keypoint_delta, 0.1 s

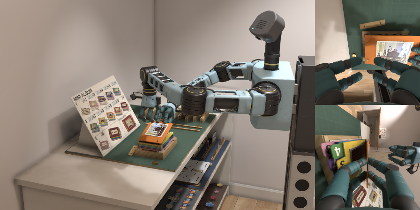R 17 732 1926, -34 26 -90, -8 -97 -25, 0, tips 19 -5 131, 19 6 130, -19 6 131, -19 -5 130. L -35 680 1789, 0 100 1, 36 -1 93, 21, tips 19 19 109, 19 -18 109, -19 -18 109, -19 19 109. Base. Camera 1669, 0 32 95, 100 0 0

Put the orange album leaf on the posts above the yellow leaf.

R499505499500502502500502501t500524486i500462468m500462470r500535471 L500500500502500504498500496t500500500i500500500m500500500r500500500
